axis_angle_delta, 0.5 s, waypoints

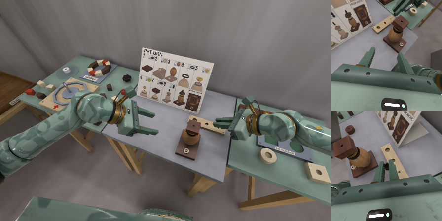R 477 -150 89, 37 66 -65, 87 -49 1, 13. L 409 96 138, 26 -72 -64, -94 -34 0, 62. Base. Head 8 52. Camera 142 10 570, 60 9 -79, 14 -99 0

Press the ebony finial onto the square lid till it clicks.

right position: -5.7 6.1 7.7; rotation: 0.02 -0.01 1.00 6.3; gripper: 0.0
left position: 0.0 0.0 0.0
base: 0.0 0.0 0.0
